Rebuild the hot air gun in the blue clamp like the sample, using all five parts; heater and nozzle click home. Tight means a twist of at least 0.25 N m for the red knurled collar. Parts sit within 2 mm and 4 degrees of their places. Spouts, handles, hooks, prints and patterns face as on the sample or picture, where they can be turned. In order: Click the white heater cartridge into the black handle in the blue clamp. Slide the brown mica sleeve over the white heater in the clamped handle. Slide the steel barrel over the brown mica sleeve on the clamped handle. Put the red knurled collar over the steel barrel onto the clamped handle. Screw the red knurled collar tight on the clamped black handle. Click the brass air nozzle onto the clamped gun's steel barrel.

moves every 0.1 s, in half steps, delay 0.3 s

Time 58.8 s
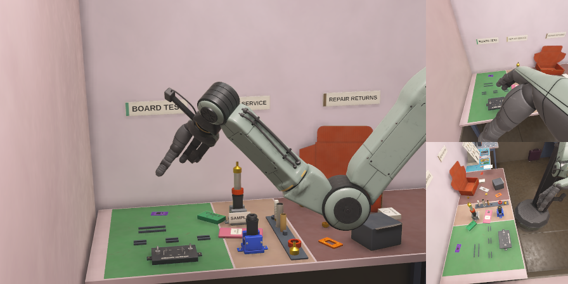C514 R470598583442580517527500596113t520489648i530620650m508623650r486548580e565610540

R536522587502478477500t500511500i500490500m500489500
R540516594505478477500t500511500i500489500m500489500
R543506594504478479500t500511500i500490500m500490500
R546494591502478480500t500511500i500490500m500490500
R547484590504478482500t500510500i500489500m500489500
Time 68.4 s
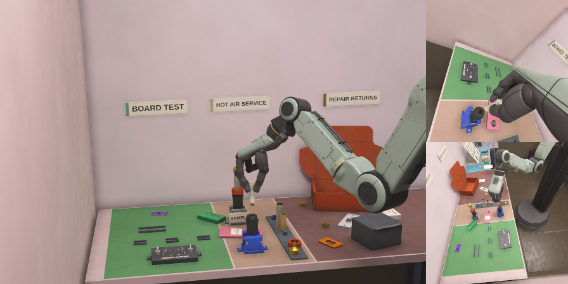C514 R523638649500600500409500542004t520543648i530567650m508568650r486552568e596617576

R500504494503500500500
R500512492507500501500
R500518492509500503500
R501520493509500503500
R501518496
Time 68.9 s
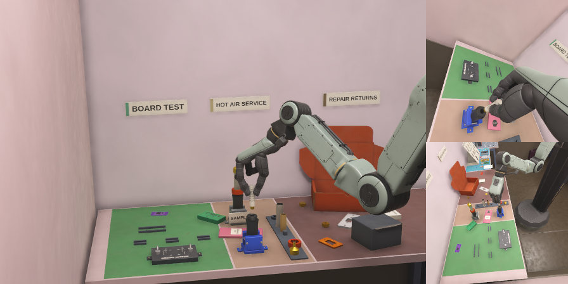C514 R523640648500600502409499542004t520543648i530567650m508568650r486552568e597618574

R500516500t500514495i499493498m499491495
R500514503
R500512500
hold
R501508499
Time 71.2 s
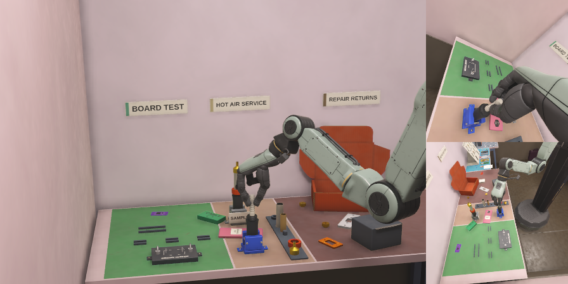C514 R523646648497600507409495542003t520544648i531565650m508567649r486552568e600620570

R501500499t500499500i500500499m500500499
Ri500500499m500500499
hold
Rt500499500i500501500m500501500
Rt500497500i500502500m500502500
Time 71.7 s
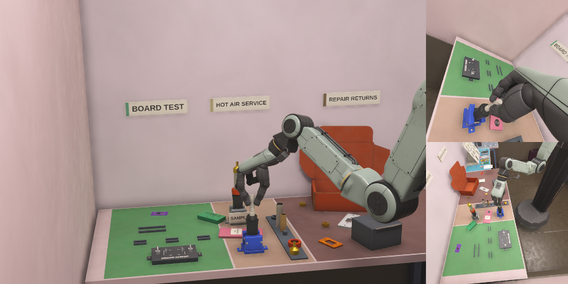C514 R523646648498600506409496542007t520542648i532568649m508570649r486552568e600620570

Rt500492500i500509500m500507500r500498503
Rt500491500i500513500m500511500r500499506
Rt500494500i499509500m500510500r500499506
Rt499500500i499501500m500501500r500499506
R499490501t500498500i499501500m500501500r500498505
R500478500t500497500r500498505
R500464500r500499503
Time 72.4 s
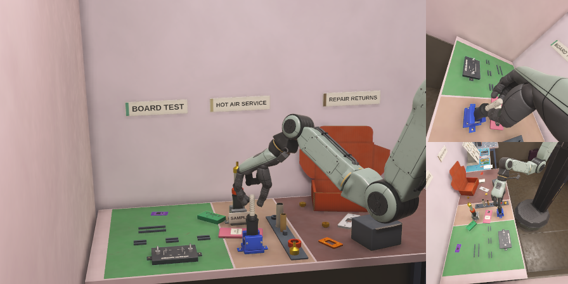C514 R523646648498600506409496542028t520534648i531580649m508581649r486550574e600620570

R501456501
R510462513500500503500
R526480528502500507500
R545502546503500511500
R561522564505498515500
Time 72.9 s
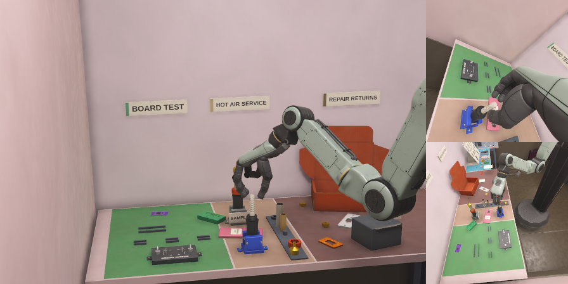C514 R524638648498600507409495542031t520531648i530581649m508581649r487548580e599619573

R567536572505498518500
R568546574505498521500
R565554568508498521500
R558558561506498520500
R546560547505498515500
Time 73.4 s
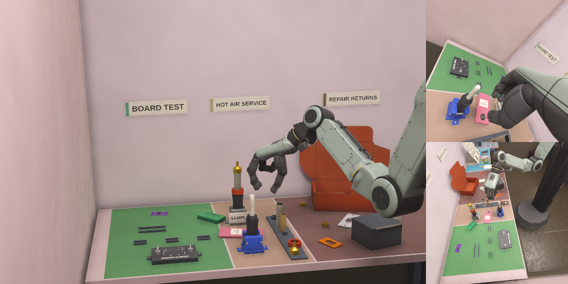C514 R538642664484598510410482540031t520531648i530581649m508581649r487548580e608619576

R530556532505500513500
R516546515
R504534504501500501500
R500518500
hold
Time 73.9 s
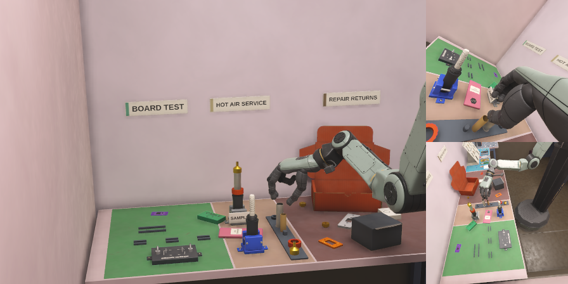C514 R550657677469594513414466538031t520531648i530581649m508581649r487548580e614619579

hold
hold
R499502499
R499508499
R499518499
R500526500
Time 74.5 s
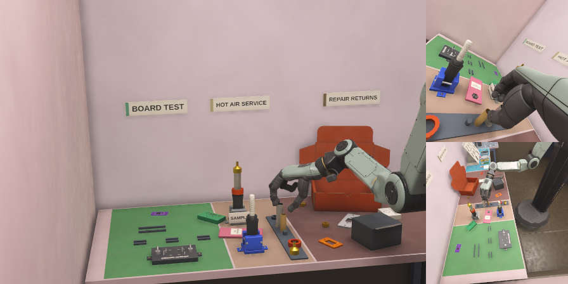C514 R550661678468594514414466537031t520531648i530581649m508581649r487548580e614619579

R500532500
R500530500
R501526499t500501500m500499500
R501520499t500505500i500497500m500496500
R500516500
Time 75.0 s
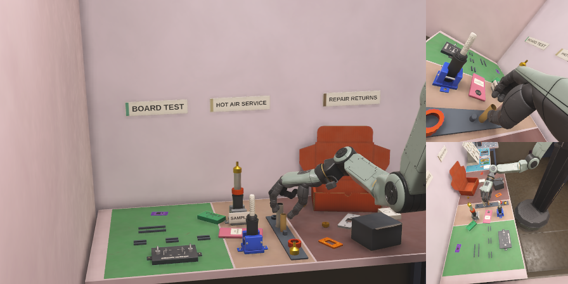C514 R550668677469594513414466537031t520531648i530581649m508581649r487548580e614619579

Rt500504500i500497500m500496500
Rt500503500i500497500m500496500
Rt500503500i500497500m500496500
Rt500503500i500497500m500496500
Rt500503500i500497500m500496500
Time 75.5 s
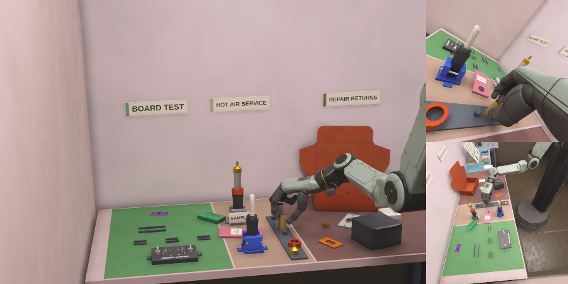C514 R550671677468594514414466537021t520536648i530577650m508576650r487548580e614619579

Rt500499500i500497500m500500501
Ri500496500m500501500
Ri500496500
Ri500496500
Ri500496500
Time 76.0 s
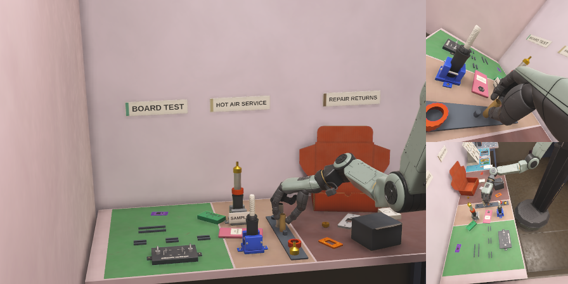C514 R550671677469594514414466537016t520537649i530572650m508574650r487548580e614619579

Ri500496500
Rt500504499i500500499m500498499
Rt500507499i500500499m500497499r500500497
Rr500500496
Ri499498499
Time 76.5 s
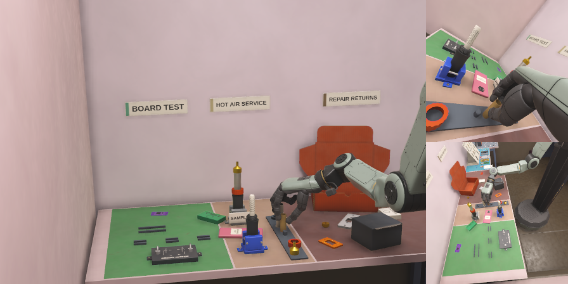C514 R550671677469594514414466537015t520537649i531568650m508573650r487548580e614619579

Ri499497499m500497499r500500497
Rt501506498i499496499m500496499r500500497
Rt501507498r500500497
R500490500t501508498i500496499m500496499r500501497
R500476500r500501497
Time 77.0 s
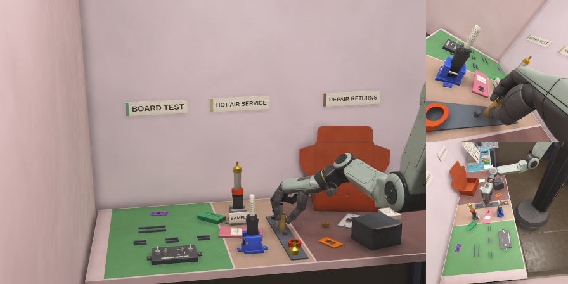C514 R550671677469594514414466537012t520539649i530569649m508572649r487548574e614619579

R497460497r500501497
R493448490
R480432478500500497500i499496499r500501498
R468420467
R459418458497500497500t501509497m499495498r500502498
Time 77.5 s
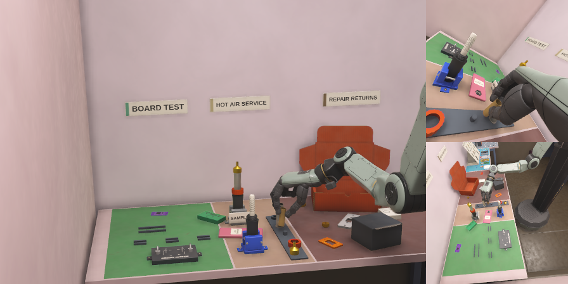C514 R549663677469594514414466537011t520539648i531568649m509572650r487550570e614619578

R455420451497498497500t501511497i499495499
R452420449t501512497m499494498
R451422447497500497500i499494498
R451428447t501512497
R451434447499500499500
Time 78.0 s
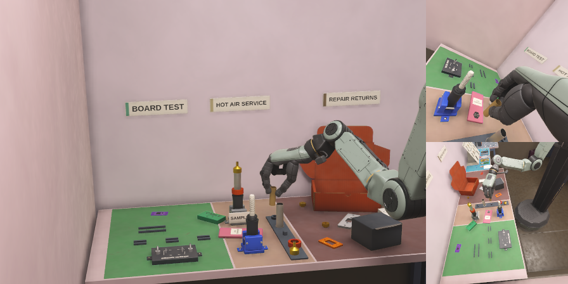C514 R538641665471595513413468537010t520540648i531568650m508571649r487552567e610621573

R455446451499500499500
R462458458499498499500
R471474470499498499500
R478490479
R488504489t500508498i499496499m500496499
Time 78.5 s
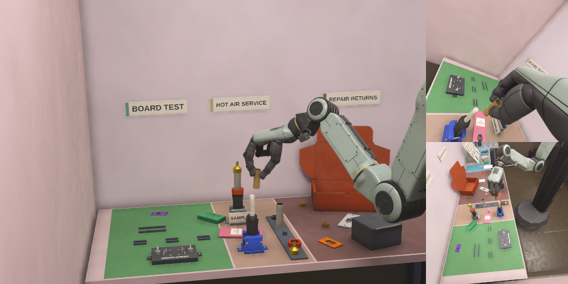C514 R526624651474596512412471538010t520540649i531567650m507571650r487552567e605621571

R498514496
R500512500
hold
hold
hold
